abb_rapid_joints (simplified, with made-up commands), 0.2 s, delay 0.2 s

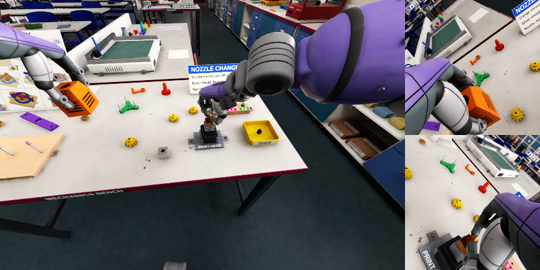R joints 142 33 -107 116 -112 46 -129, 509 25 98, 6 6 -100, 71 70 8, 3, tips 17 33 107, 18 58 108, 7 44 63, -10 42 56. L joints 140 85 -75 133 79 -93 58, 427 319 207, 0 0 -100, -97 -24 0, 45, tips 16 -18 125, 24 -78 126, 6 -78 125, -10 -44 55. Torso joints 303. Camera 196 9 379, 66 8 -75, 12 -99 0
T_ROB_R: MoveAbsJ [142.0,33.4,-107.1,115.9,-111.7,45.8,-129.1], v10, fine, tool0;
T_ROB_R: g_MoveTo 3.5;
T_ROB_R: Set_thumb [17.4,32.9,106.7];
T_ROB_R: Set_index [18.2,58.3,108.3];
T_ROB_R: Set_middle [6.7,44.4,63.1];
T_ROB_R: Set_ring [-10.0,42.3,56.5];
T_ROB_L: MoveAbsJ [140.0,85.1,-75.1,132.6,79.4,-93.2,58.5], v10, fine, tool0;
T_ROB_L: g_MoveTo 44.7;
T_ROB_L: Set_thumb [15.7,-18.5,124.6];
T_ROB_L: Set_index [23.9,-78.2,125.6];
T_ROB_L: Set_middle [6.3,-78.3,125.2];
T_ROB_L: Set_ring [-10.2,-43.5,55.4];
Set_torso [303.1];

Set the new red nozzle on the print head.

T_ROB_R: MoveAbsJ [142.5,20.1,-105.3,117.4,-120.8,80.3,-77.6], v300, fine, tool0;
T_ROB_R: g_MoveTo 0.6;
T_ROB_R: Set_thumb [18.4,43.7,100.9];
T_ROB_R: Set_index [20.3,46.8,101.5];
T_ROB_R: Set_middle [6.7,44.4,63.0];
T_ROB_R: Set_ring [-10.0,42.3,56.4];
T_ROB_L: g_MoveTo 29.4;
T_ROB_L: Set_thumb [17.2,-37.5,121.1];
T_ROB_L: Set_index [23.0,-68.3,124.4];
T_ROB_L: Set_middle [5.9,-70.1,123.2];
T_ROB_L: Set_ring [-10.1,-43.6,55.3];
